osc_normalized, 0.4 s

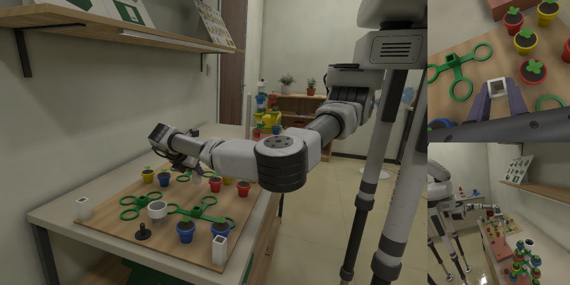R 686 59 81, -14 -68 -72, -98 19 0, 24. Base. Camera 329 758 434, 37 -88 -30, -92 -39 1

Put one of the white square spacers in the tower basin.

[-0.095, -0.349, 0.416, 0.001, 0.001, 0.044, 0.62, 0.000, 0.000, 0.000]
